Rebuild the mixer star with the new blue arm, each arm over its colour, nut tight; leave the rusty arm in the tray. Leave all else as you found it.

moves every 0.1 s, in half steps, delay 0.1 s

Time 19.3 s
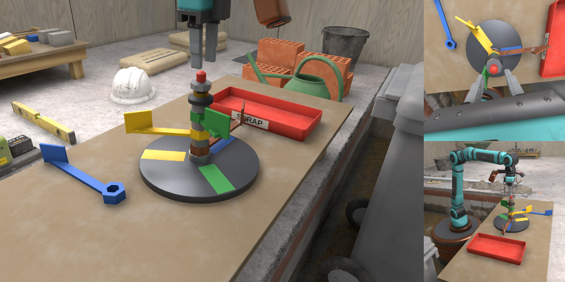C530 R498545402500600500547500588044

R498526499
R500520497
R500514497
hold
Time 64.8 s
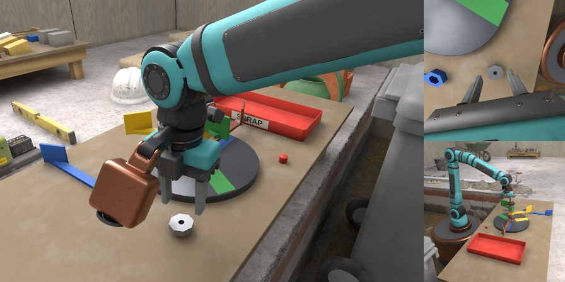C530 R492589352500600500588500452053

R512442529501626498500
R511446530501628498500
R512450529502628501500
R512452529502628501500
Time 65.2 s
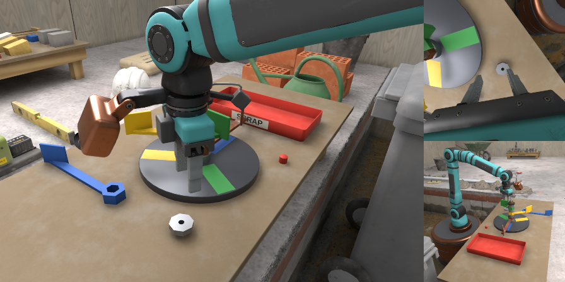C530 R494579358501600500522499402053

R512452529502626501500
R512454529501626498500
R511456528501626498500
R512460529500626500500
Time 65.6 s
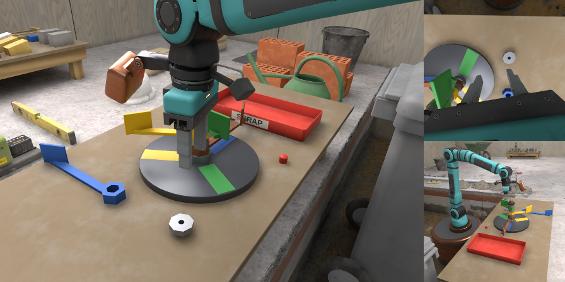C530 R496571363501600499449500414053

R512460529500626500500
R512462529500628500500
R509462529501628498500
R511464530501628498500
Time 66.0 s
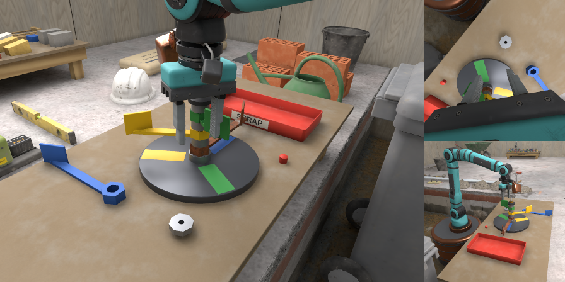C530 R498565368499600499404499474053

R511466530500626500500
R512466529500626500500
R511468528500626500500
R512470529500626500500
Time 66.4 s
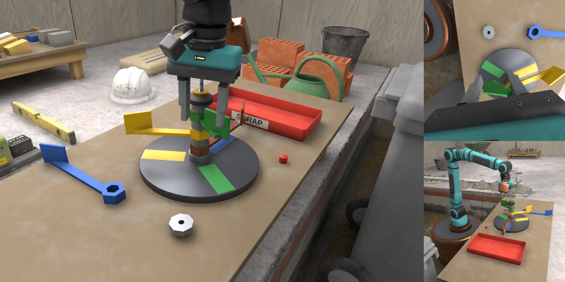C530 R500559374499600499412499547053

R511472530500626500500
R512474529500626500500
R511478530500628500500
R512482529500628500500
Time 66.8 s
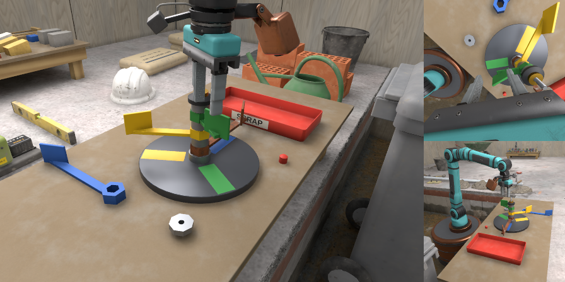C530 R501555379498600500469499595053

R511490530500628500500
R511498528500624500500
R509518526500612500500
R509540521500592500500
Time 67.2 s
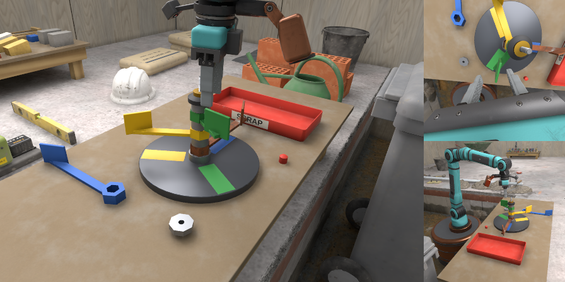C530 R503555384499600502541499591053

R507558514500558500500
R505566504500528500500
R503560500
R501546498
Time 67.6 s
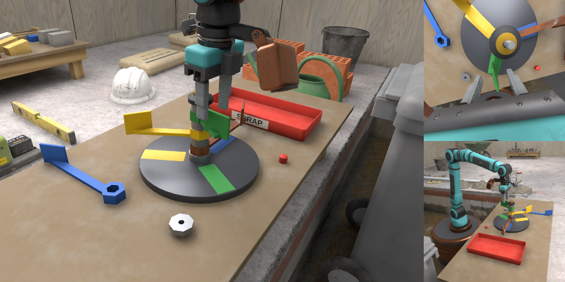C530 R504565386499600502563499577053

R501526498
hold
hold
hold
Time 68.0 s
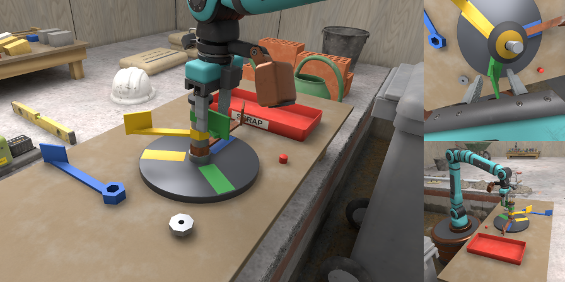C530 R504569386499600502563499578053

R500498497500500500460
R500498497500500500460
R500498497500500500460
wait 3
R501498498500500500460
hold
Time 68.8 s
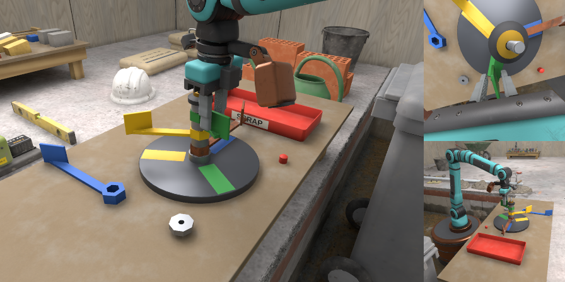C530 R504569386499600502563499578013

hold
hold
hold
hold
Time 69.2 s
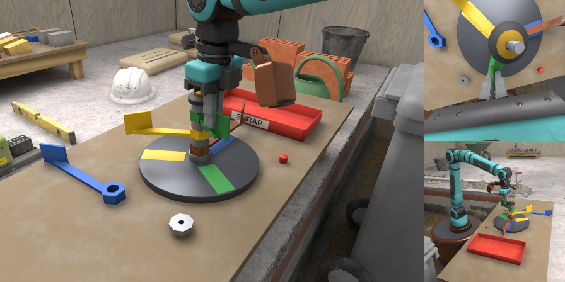C530 R504569386499600502563499578005

R501496498
R501494498
R501488498497500500500
R501476498
R501460498498500499500
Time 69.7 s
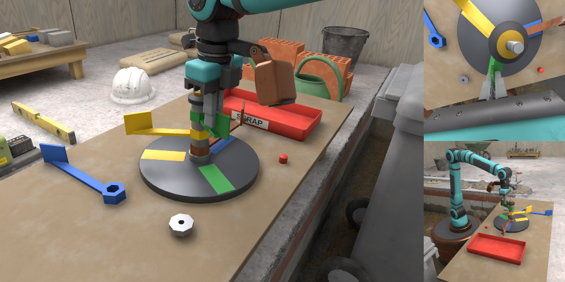C530 R504569386500600501563500578005

R500434497
R500412497
R498396499
R500392497
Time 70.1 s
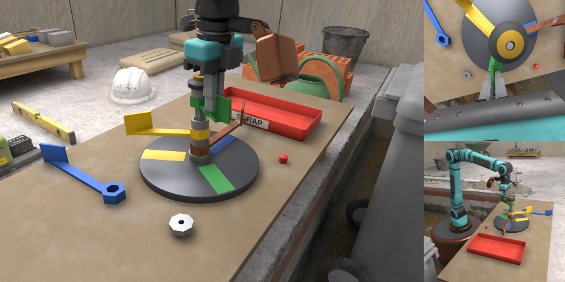C530 R504558386500600500563500578005

R498394496502498501500
R495404488502496501500
R477440462502488501500
R458482432502480501500
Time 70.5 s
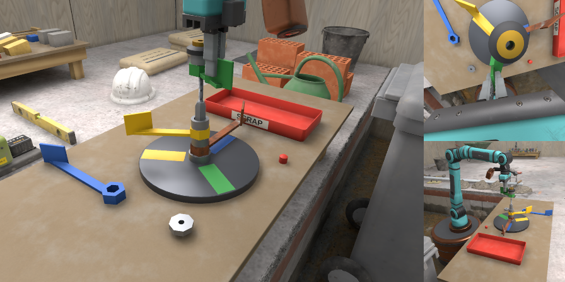C530 R503542385500600499562500579005

R440532407502474501500
R432564398502472501500
R434588396502470501500
R434598399502470501500
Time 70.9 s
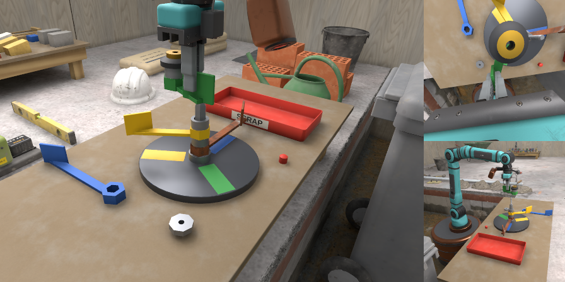C530 R492550368500600500547500588005

R438602400502472501500
R440604404502474501500
R441608405502474501500
R443610409502474501500
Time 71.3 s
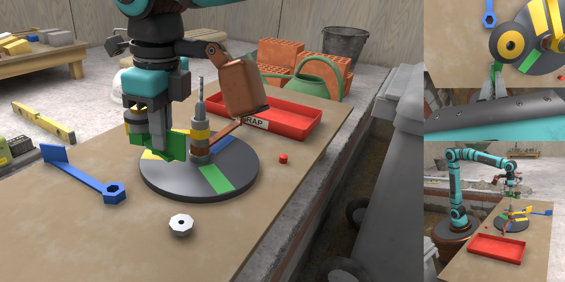C530 R482566353501600500534500594005

R446610412499474502500
R451606422499476502500
R461592438500482503500
R474570457502488501500
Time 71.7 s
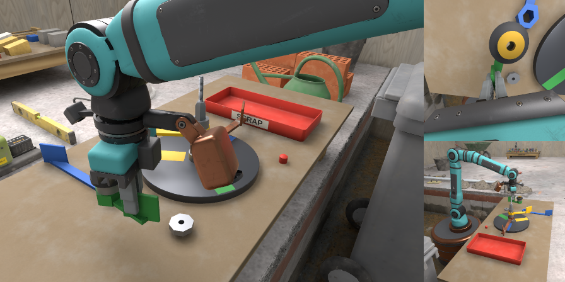C530 R472587338501600499518500598005

R488540477
hold
hold
hold
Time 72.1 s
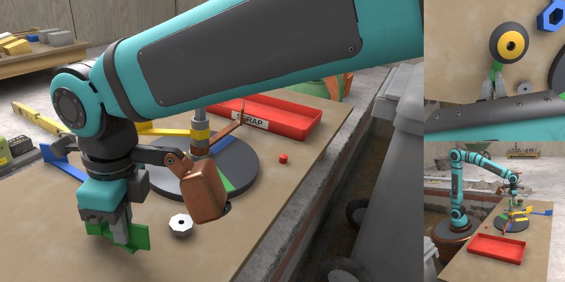C530 R471593335501600500516500599005

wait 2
R500494500502500504500
R502494501
hold
R503494500502500501500
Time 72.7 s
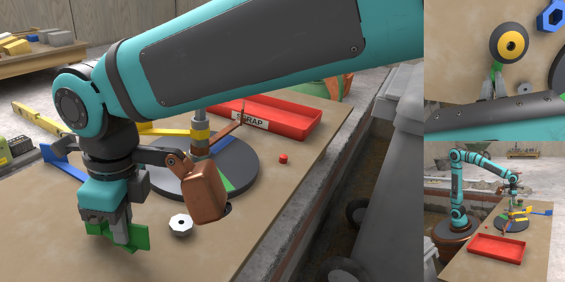C530 R471593335500600500516500599005

hold
hold
R502508501
R502522501
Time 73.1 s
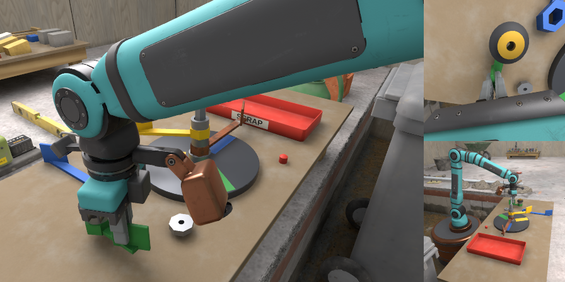C530 R471593335500600500516500599005

R502528501
R503522500
R503510500
hold
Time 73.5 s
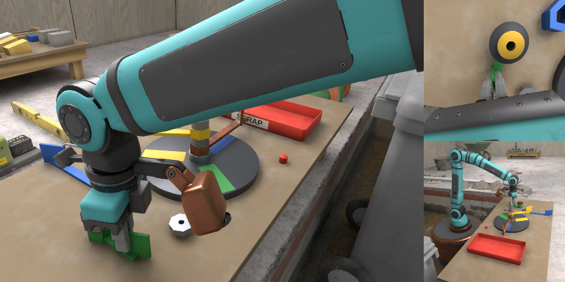C530 R471599335500600500516500599005

hold
hold
R501498498500500500536
hold
hold
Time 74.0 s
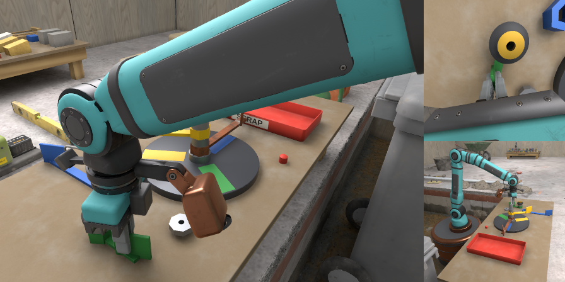C530 R471599335500600500516500599026

hold
hold
R502498501
R502482501
R502452501
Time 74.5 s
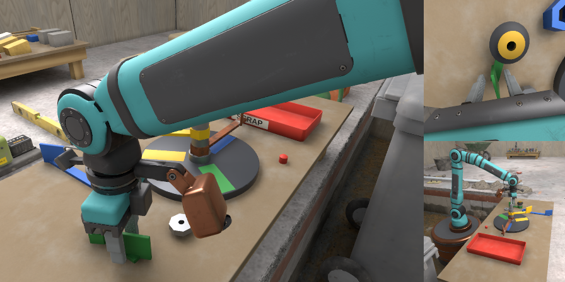C530 R471598335500600500516500599041

R496414507500490500500
R490384521502474501500
R478382544500446503500
R469400571499416507500
